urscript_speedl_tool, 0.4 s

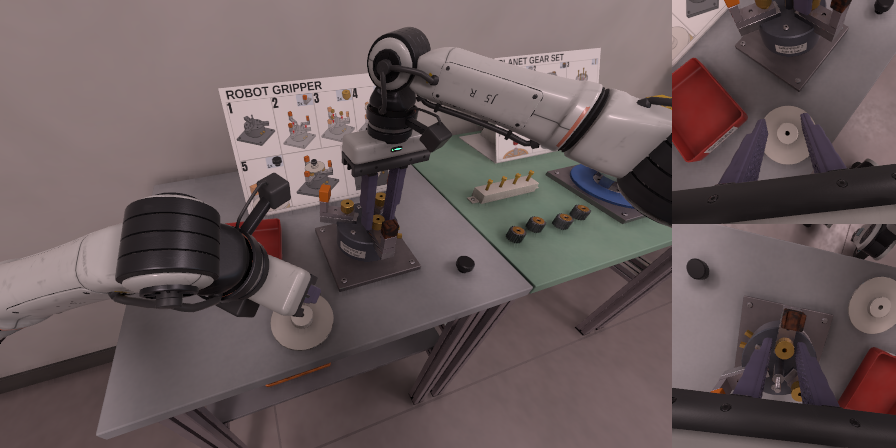R 77 348 388, 0 100 0, -93 0 -37, 33. L -60 375 256, 22 86 45, 90 0 -44, 47. Head -1 43. Camera 475, 0 68 73, 100 0 0

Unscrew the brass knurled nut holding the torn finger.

speedl(in_tool([0.001, 0.001, 0.000, 0.00, 0.00, 1.58]), a=5) # right
rq_move(189) # right
speedl(in_tool([0.000, 0.000, 0.000, 0.00, 0.00, 0.00]), a=5) # left
rq_move(162) # left
set_head([0.00, 0.00])
